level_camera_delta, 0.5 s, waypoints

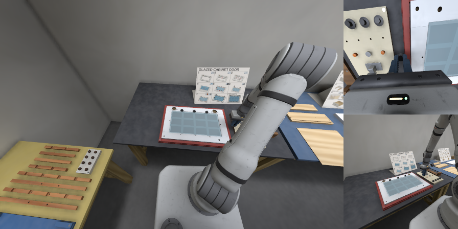R 434 663 450, 0 100 -1, -100 0 10, 12. Base. Camera 738, 0 78 63, 100 0 0

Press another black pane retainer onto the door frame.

R429510529500498501489 B500500500
